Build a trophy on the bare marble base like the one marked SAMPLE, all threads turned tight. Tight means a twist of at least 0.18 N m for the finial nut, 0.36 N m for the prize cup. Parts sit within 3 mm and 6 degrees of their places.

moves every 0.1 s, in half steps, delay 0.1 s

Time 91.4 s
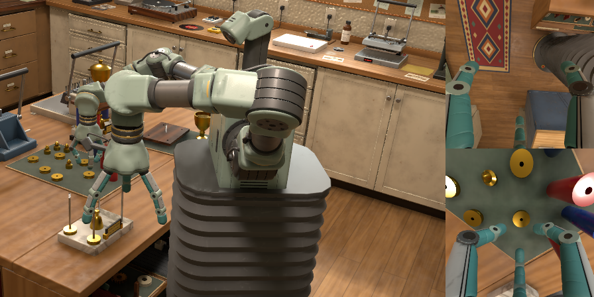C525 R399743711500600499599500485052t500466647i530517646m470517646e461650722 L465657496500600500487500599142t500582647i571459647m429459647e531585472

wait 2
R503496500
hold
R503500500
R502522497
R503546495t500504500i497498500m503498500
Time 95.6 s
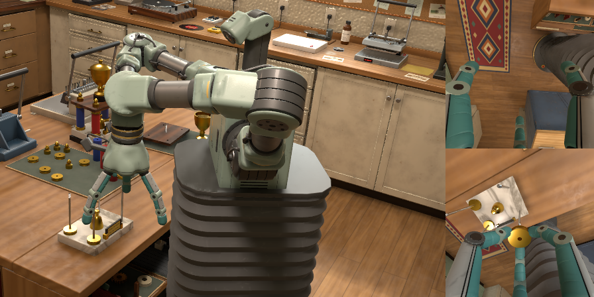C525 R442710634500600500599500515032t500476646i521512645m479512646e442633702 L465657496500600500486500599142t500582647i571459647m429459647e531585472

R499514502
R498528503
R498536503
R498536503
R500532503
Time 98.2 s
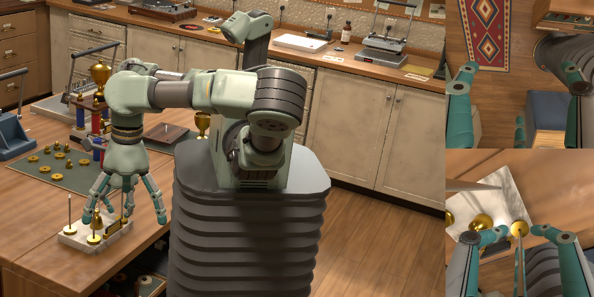C525 R441742634500600500599500515043t500470646i526515646m475515646e440654698 L465657495500600500486500599142t500582647i571459647m429459647e531585472

R500472503i502501501
R499444504m499501501
R497402505t500499500
R494376508
R490358515
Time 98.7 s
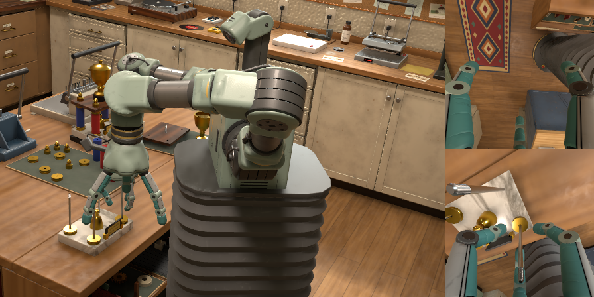C525 R441733635499600500599501515052t500466646i530517647m470517647e440650700 L465657495500600500486500599142t500582647i571459647m429459647e531585472

R481356523500502500500i499499499m501499499e528402530
R466378537i499500500m500500499
R450406553502504501500
R428446574502506501500t500501500m499500500
R411478592502508501500
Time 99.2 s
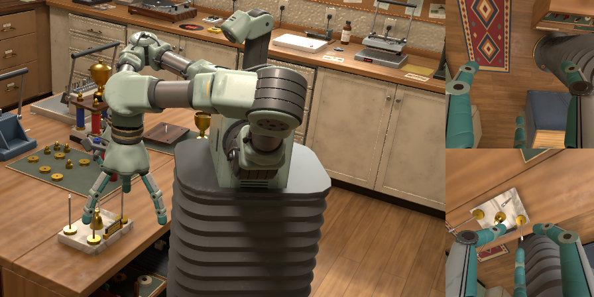C525 R435710641499600500599501514052t500466646i529517647m471517646e446634707 L465657495500600500486500599142t500582647i571459647m429459647e531585472

R398510607502510501500
R392530612500510503500
R392548612500510503500
R393558611502508504500
R396566610502508504500
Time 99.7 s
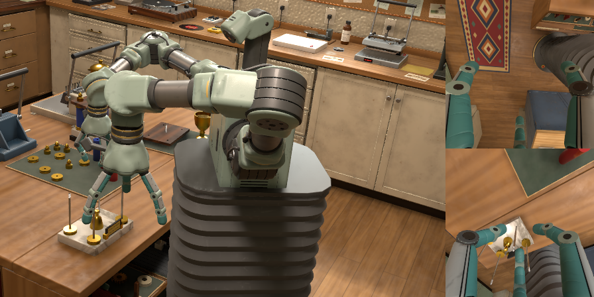C525 R415713660498600500600501507051t500466646i529517647m470517646e454634716 L465657496500600500486500599142t500582647i571459647m429459647e531585472

R395568607502508504500
R397570608502508504500
R396570606501508506500
R396570606501510506500
R396570606501510506500
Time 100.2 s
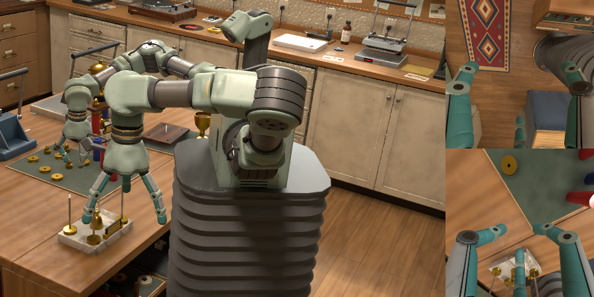C525 R394727681497600501600503502051t500466646i529517647m470517646e453642715 L465657496500600500486500599142t500582647i571459647m429459647e531585472

R400570603502510504500
R405568597502508504500
R421562581502506504500
R438552564
R462532540500504503500
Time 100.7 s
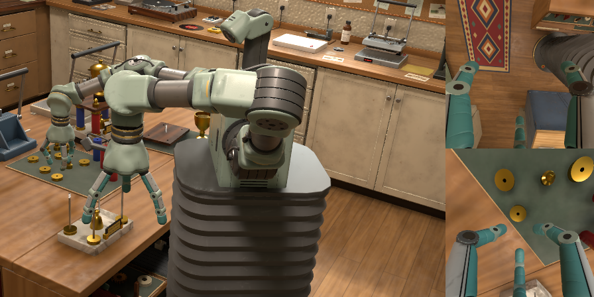C525 R376740700496600502600504496051t500466646i529517647m470517646e445653705 L465657496500600500486500599142t500582647i571459647m429459647e531585472

R482516519
hold
hold
hold
hold
hold
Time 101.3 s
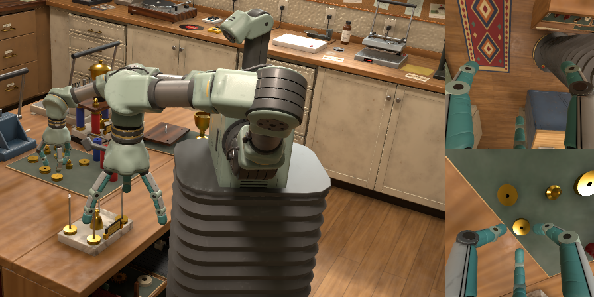C525 R372744704495600502600505495051t500466646i529517647m470517646e441659699 L465657496500600500486500599142t500582647i571459647m429459647e531585472

hold
R504496498
R505496496
hold
R504496498
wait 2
R506522499
R507546500
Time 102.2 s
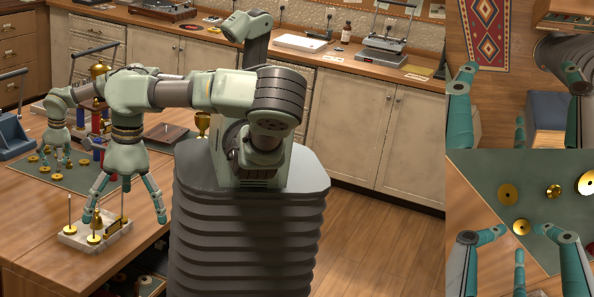C525 R372744703495600502600505495051t500466646i529517647m470517646e441659699 L465657496500600500486500599142t500582647i571459647m429459647e531585472

R509564501
R506564502
R504546501
hold
R506508499
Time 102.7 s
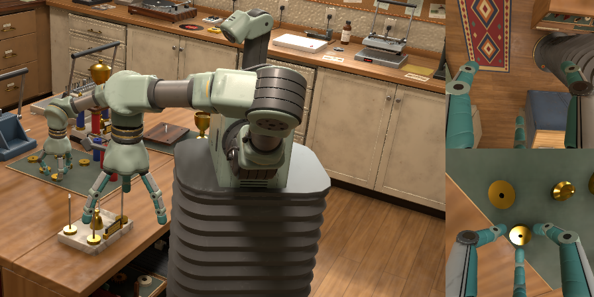C525 R373754704495600502600505495051t500466646i529517647m470517646e440666695 L465657496500600500486500599142t500582647i571459647m429459647e531585472

Rt500503501i496497500m503498501
Rt500511501i491494500m509495501
Ri491495500m510495501
Rt500504498i494497498m506497498
Rt500508496i488493495m512493495
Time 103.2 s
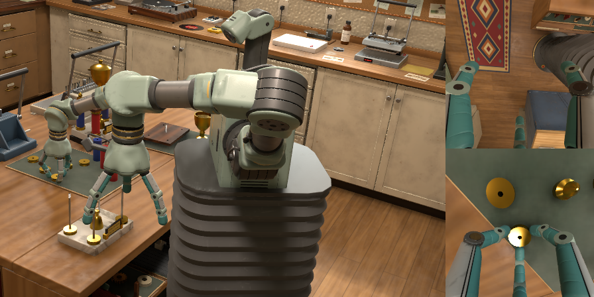C525 R373755703495600502600505495037t500475647i523513647m476514647e440667694 L465657495500600500486500599142t500582647i571459647m429459647e531585472

Rt500514494i482489491m518490492
Rt500515494i481489491m518490492
Rm518490492
Ri482489491
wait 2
R510478492
R518452481
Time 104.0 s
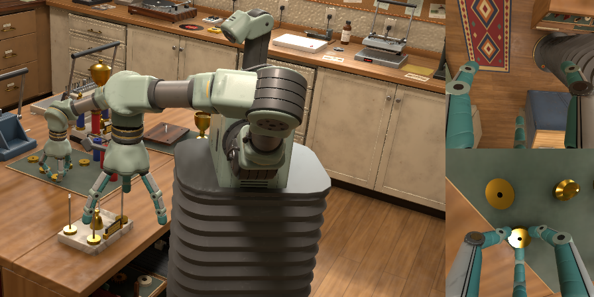C525 R373755703495600502600505495032t500476646i521512646m478512645e440667694 L465657495500600500486500599142t500582647i571459647m429459647e531585472

R533418464500500500500
R548392449e531398573
R562378433e537398570
R571372423e537400558 Le494500501
R575372418500500497500
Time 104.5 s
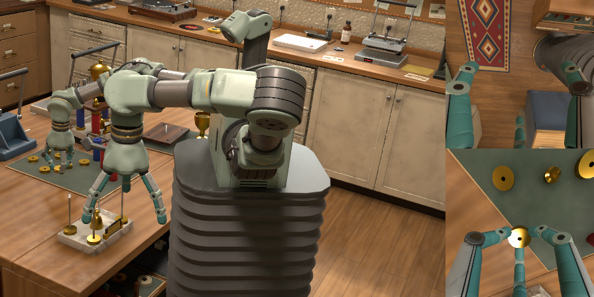C525 R378741697495600502600506495032t500476646i521512646m478512645e445653706 L465657496500600500486500599142t500582647i571459647m429459647e531585472

R577372415
R575374414
R579380412
R584398405
R591420395500500497500
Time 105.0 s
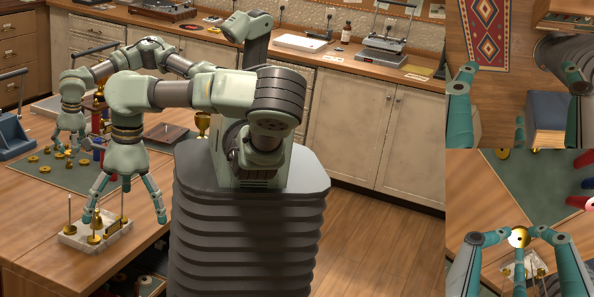C525 R392718681495600502600505495032t500476646i521512646m478512645e453637714 L465657496500600500486500599142t500582647i571459647m429459647e531585472

R598448385
R602470379
R604490380i483488491
R601502385500500497500
R586512402
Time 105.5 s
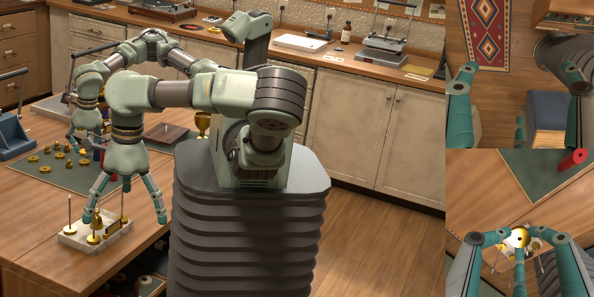C525 R410707659496600502600504495032t500476646i521512646m478512645e452631713 L465657496500600500486500599142t500582647i571459647m429459647e531585472

R570516422500500497500e462504456
R545514451
hold
hold
hold
